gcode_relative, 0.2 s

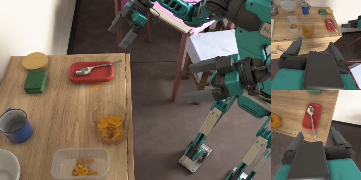R 261 -503 129, 65 -23 -73, -37 -93 -3, 94. L 356 -123 250, 40 -75 -53, -88 -47 0, 93. Camera 785 71 777, -46 -43 -78, -68 73 0

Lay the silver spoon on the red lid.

M2
